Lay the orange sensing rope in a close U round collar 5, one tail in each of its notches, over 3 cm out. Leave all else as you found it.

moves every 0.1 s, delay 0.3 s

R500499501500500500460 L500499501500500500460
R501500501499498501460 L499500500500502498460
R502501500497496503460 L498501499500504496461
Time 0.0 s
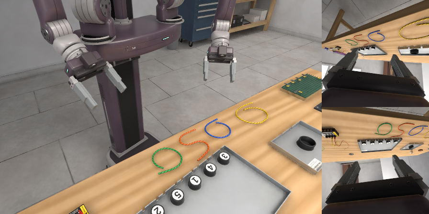C536 R464578358561565453560501580094e431472393 L557597417492569428600503492094e560488461

R504503499494492507482 L497502498501509492500
R508505499491486511500 L497503496501515487500
R511506499488481513500 L496504494501519484500
R513507498486478515500 L494505493501523481500
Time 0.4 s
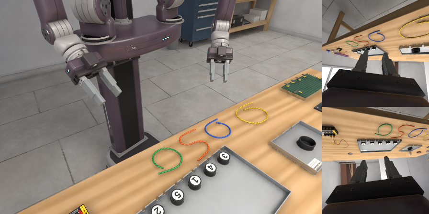C536 R465578358560565454556506582040e432472393 L557597417492569429599499487040e560489460

R513508498486476516500 L494505492501525480500
R514508497486475516500 L494505491501526480500
R514508497485474515500 L493505491500526481500
R514508498485474514500 L493505492500526481500
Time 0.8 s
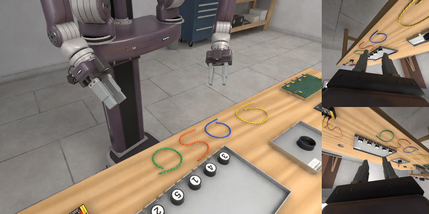C536 R470582356559570460526531592040e437473393 L555600414488573433587474457040e557489457

R515507498486474513500 L493505492500526481500
R515507498487473513500 L492505491499527482500
R515507499487473512500 L492505491499528483500
R516507498486473511500 L493504491499528483500
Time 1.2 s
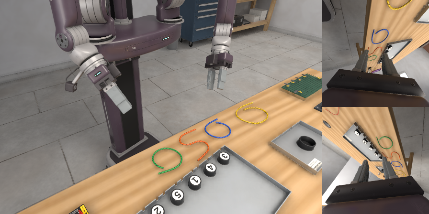C536 R477586355557575467480552583040e443476392 L552602409485578439552453428040e553490453

R516507498486472510500 L492504491498527484500
R515508499487472510500 L491505491498528484500
R515507499487472509500 L491505491498528485500
R516507499487471509500 L491505491497528486500
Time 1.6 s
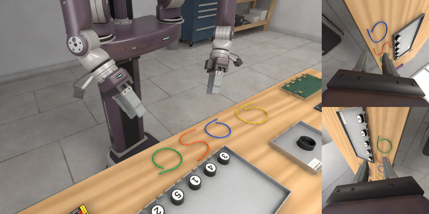C536 R485590353554580476435559549040e449479390 L548605404481582445498444417040e549491449

R517508499488471508500 L491505492497529486500
R517508500488471507500 L491504492497529486500
R516508500488470506500 L491504491497529487500
R516507500488470506500 L490505491496530488500
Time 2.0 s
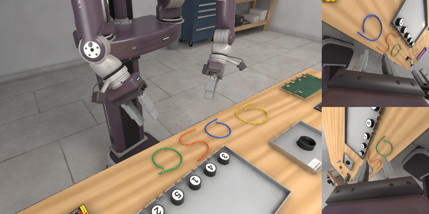C536 R492593352552584483416554510040e453481389 L545608400478584451456446428040e546493446

R516507500488470505500 L490506492496530488500
R516508500489470504500 L490506492495530488500
R516508500489469503500 L490505492495530489500
R516508501489469503500 L490505492495530490500
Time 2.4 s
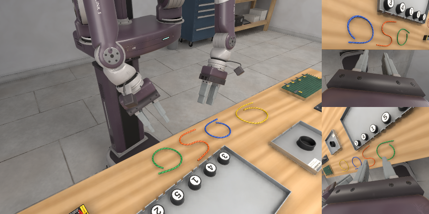C536 R500598351549587492420541456040e460486385 L540611395474587459416458465040e543496441

R516508501490469502500 L490505493495530491500
R516508501490469501500 L490505493494530491500
R516508501490469501500 L490506493494531492500
R515508501490469500500 L490506494494531492500
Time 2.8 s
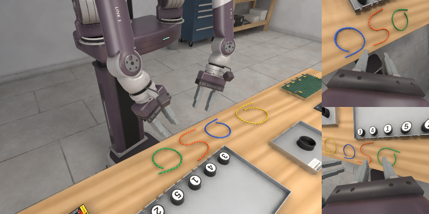C536 R507602351546589499445528422040e465489382 L537613392470589465405470505040e541498437

R515508502491469499500 L490505494493531493500
R514508502491469498500 L490505494493530493500
R513508501492471498500 L491505494493528494500
R512507501493474498500 L492505495494525496500
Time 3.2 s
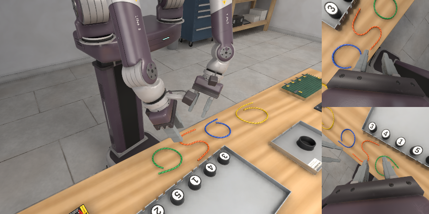C536 R514606351543590508488514402040e470494379 L532616388467590472415485551040e539502434

R509505502495481498500 L494504497495519497500
R506502502496488498500 L496501499497513498500
R503500502498493499500 L498500501498507499500
L499500501
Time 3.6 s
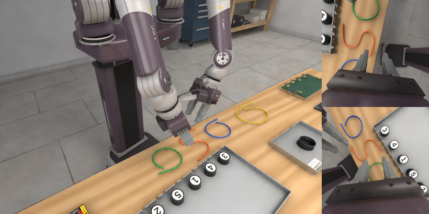C536 R520610351540590515531503405040e475500376 L529619385464590478443497582040e537506431

hold
L500499501
hold
hold
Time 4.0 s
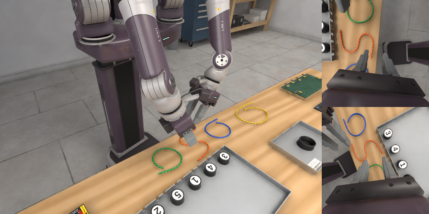C536 R521610351539590517539500408040e476502376 L528619385463590479450500587040e536507430

hold
R499498502 L499498502
hold
L500499502
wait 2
L499504499500500500484
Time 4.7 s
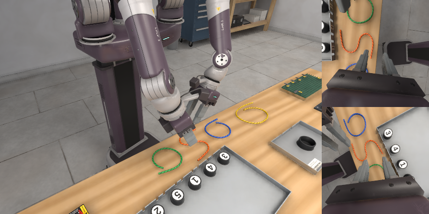C536 R521610351539590517539500408040e476502376 L528619385463590479450500587040e536507430

L498509497
L497515494
L497519492
L498519494
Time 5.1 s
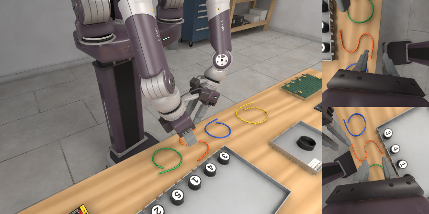C536 R521610351539590517539500408040e476502376 L527620385463590479450500587025e536509429

L499516497
L499511500
L499506501
L500502501
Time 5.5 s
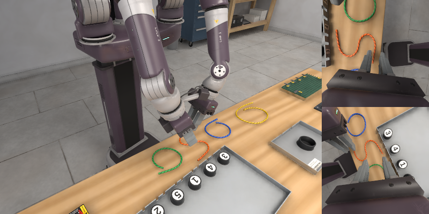C536 R521610351539590517539500408040e476502376 L527628382463590479450499587024e536516427

hold
hold
L500502501
L500504501
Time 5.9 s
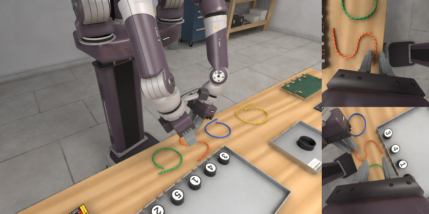C536 R521610351539590517539500408040e476502376 L526631381463590479450500587024e536519426

L500505501
hold
hold
L500502501
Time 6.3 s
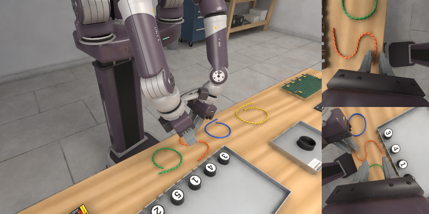C536 R521610351539590517539500408040e476502376 L526631381463590479450500587024e536519426

L500500501500500499476
hold
L500500501500500500500
hold
hold
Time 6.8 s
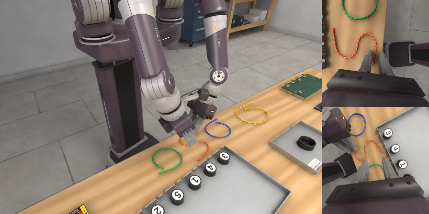C536 R521610351539590517539500408040e476502376 L526631381463591479450500587010e536519426

R501500502 L501497503
R502501503 L504493506500499500500
R503501504 L507488510500498500500
R505502506 L510482513500498500500
R506503508 L514478516500497500500
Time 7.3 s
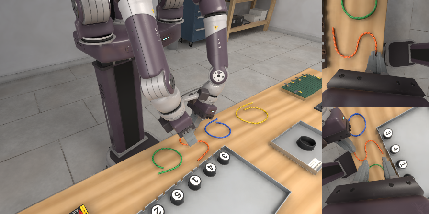C536 R521610351539590517539500408040e476502376 L527631382463591479450500587004e536518426

R507505509 L516477518501497500500
R510507511 L517480520501497499500
R512508513 L517484520501496499500
R513509515 L517489520501496500500
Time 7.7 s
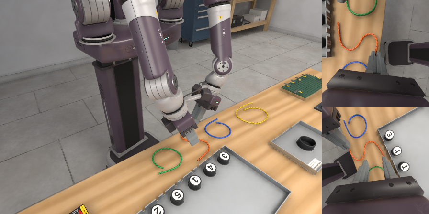C536 R523611353539590517539500408040e478503377 L531624387464591477447501585004e539511430

R513509514 L515495518501497500500
R511507511 L511498513
R507504507 L507499509500499500500
R502501504
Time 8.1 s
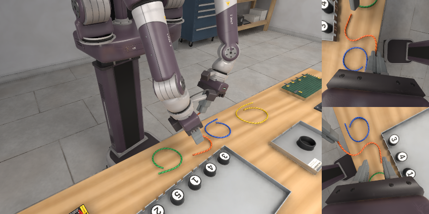C536 R528615358539590517539501408040e482506379 L539617395466591476442500581004e543503437

L500499502
L499499501501500499500
hold
L500499501500500500500
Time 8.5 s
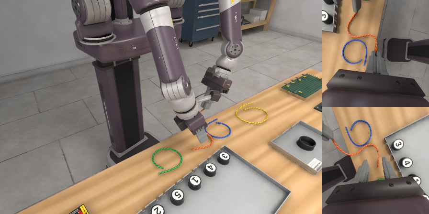C536 R532618361539590517539500408040e484508380 L543617399467591475440500580004e545502439

hold
R500500501500500500484
R500503500500502500500
R499507500499505500500
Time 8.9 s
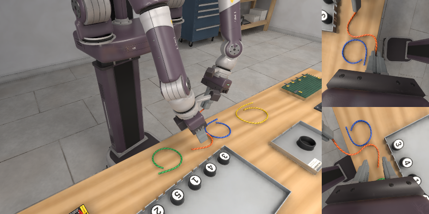C536 R532618361539590517539500408040e484507380 L542616399467591476441500580004e545502439

R499513499499509500500
R500517498500511500500
R499519499500511500500
R499518499499510499500
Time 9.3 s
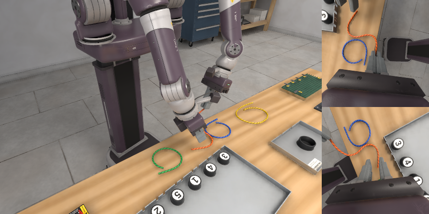C536 R532620361540590515535500406024e484509380 L543616399467591476440500580004e545502439

R499515500499506499500
R499511500500502500500
R499507500
R499505500
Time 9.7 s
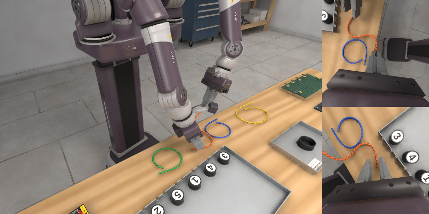C536 R532628360542590509520500402024e485515381 L543616399467591476440500580004e545502439

hold
L500500500
hold
hold
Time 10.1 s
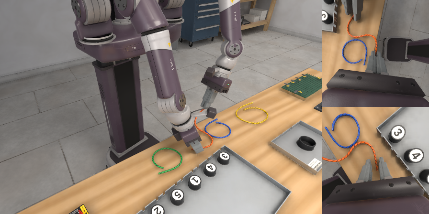C536 R532631360542590508518500402023e485519381 L542616399467591476440500580004e545502439

R500501501
R500500501500500500477
hold
hold
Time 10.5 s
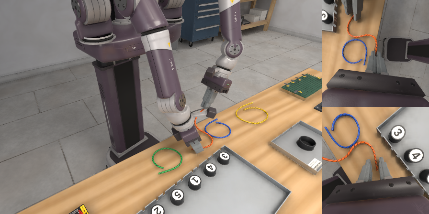C536 R532631360542590508518500402024e485519381 L543617399467591476440500580004e545502439

hold
R499499502
R497496502 L501499500499500500500
R495492501 L502499499499500499500
R489487501499499500500 L506499497498500498500
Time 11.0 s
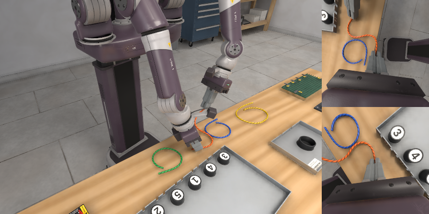C536 R532631360542590508518500402004e485519381 L542617399467591476440500580004e545502439

R483482501498497499500 L510499494496500497500
R474479501497495499500 L516499490494500496500
R466479500496495499500 L520498487492500495500
R462481500496494499500e472483506 L522497485491500495500e503503502
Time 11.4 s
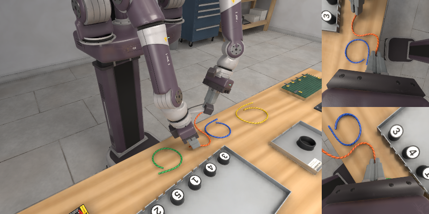C536 R528627360543590507520499402004e483515381 L545616398469591474441503580004e545502439

R461484499496493500500e472484504 L521497484491499495500e505506503
R465486495497494500500e477486499 L515496483493498495500e501505501
R472488491498495500500e482489495 L506494484495498496500e496501499
R479490487499495500500e487493492 L497492485497498498500e492498497
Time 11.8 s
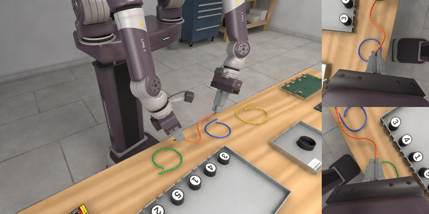C536 R513619360544590505527492404004e472507384 L554616391475590463441516579004e548504441

R484491483500496500500e491496489 L489492486498497499500
R487491481500497501500e493498489 L485491487499496500500
R488491481500498501500e494497489 L484491487500495500500e493496498
R489492482e497498494 L483492486500493501500e486495493
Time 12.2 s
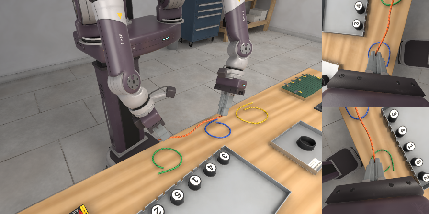C536 R502614355544590506535489407004e463502383 L555613384480588457440524576004e547505440

R491492484500503500500 L482492485501490501500e485495492
R492493485501506501500e497499499 L481493483501487502500e483495490
R493494485501508501500e498501500 L480493481501484503500e483496489
R494494486501510501500 L480494481501483503500
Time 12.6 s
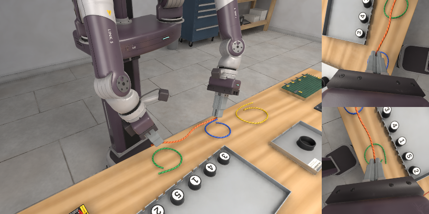C536 R497610346543590507535490407004e459501378 L547610377485588455431523569004e539502437

R494494487501511501500 L480494481500482503500
R493494487501511500500 L480494480500482503500
R493494487501510500500 L480494481500482504500
R494494486501510501500 L480494481499482504500
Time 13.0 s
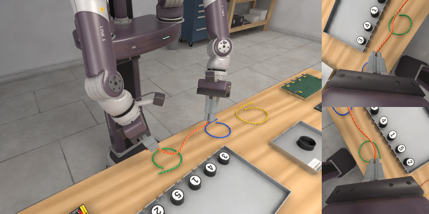C536 R494608339543590503522493403004e457500378 L538608367492588454415518549004e530500432

R494494486502510501500 L480493480498482503500
R494494487501510500500 L480493481498483503500
R494494487501511500500 L480493481498483504500
R494494487501511500500 L480494480498482504500
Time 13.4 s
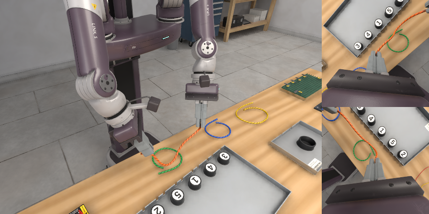C536 R491606333543590499508495400004e456499376 L530606360499588453404513526004e524499428

R494495487501510500500 L480494480497482503500
R494494486501510499500 L480493480496483503500
R493494487501510499500 L480492480496483504500
R494494489501509499500 L482494483497485504500
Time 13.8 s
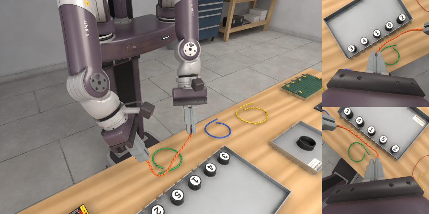C536 R488604327542590494492497400004e454498374 L521604351508587452400508499004e516498421

R495495491501508500500 L485495487497487503500
R497496493500506500500e500495492 L489495491497491502500e493505499
R498497497500503500500 L494496494498494501500
L497498498
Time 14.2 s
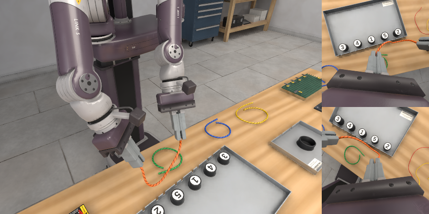C536 R485602321543590490477499403004e453498373 L513601342515586451403502474004e507501418

R500498501500501500500 L499499501
R500499501
hold
hold
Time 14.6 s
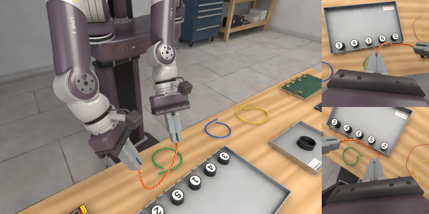C536 R484601319542590488473500404004e453496371 L510601340518585450406500467004e504503418

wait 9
R503499497 L503499498499502499500
R506499492 L507500492499504497500
R510500484 L512500484498507495500
R514501476 L516501476497510493500
